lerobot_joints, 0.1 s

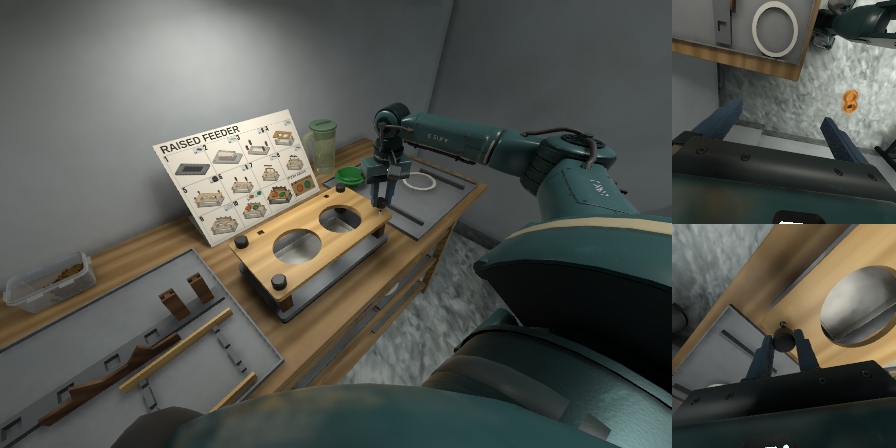R joints 78 68 -78 86 -95 91 -143, 472 -443 141, -1 -1 -100, 34 94 -1, 29. L joints 110 104 -81 131 106 -114 131, 242 413 278, 1 0 -100, -98 -18 -1, 110. Torso joints 399. Base. Head -34 42. Camera 99 -47 534, 62 -41 -67, -56 -83 0
{"right_j1.pos": 77.7, "right_j2.pos": 68.2, "right_j3.pos": -78.2, "right_j4.pos": 85.6, "right_j5.pos": -94.8, "right_j6.pos": 90.6, "right_j7.pos": -143.3, "right_grip.pos": 26, "left_j1.pos": 110.1, "left_j2.pos": 103.9, "left_j3.pos": -81.2, "left_j4.pos": 131.4, "left_j5.pos": 105.7, "left_j6.pos": -113.8, "left_j7.pos": 130.7, "left_grip.pos": 100, "t1.pos": 399.5, "forward.pos": 0.0, "left.pos": 0.0, "turn_left.pos": 0.0, "pan.pos": -33.8, "tilt.pos": 42.0}

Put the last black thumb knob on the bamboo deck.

{"right_j1.pos": 77.2, "right_j2.pos": 68.9, "right_j3.pos": -78.1, "right_j4.pos": 86.9, "right_j5.pos": -94.5, "right_j6.pos": 90.0, "right_j7.pos": -142.7, "right_grip.pos": 0, "left_j1.pos": 110.1, "left_j2.pos": 103.9, "left_j3.pos": -81.2, "left_j4.pos": 131.4, "left_j5.pos": 105.7, "left_j6.pos": -113.8, "left_j7.pos": 130.7, "left_grip.pos": 100, "t1.pos": 399.5, "forward.pos": 0.0, "left.pos": 0.1, "turn_left.pos": 0.0, "pan.pos": -33.8, "tilt.pos": 42.0}
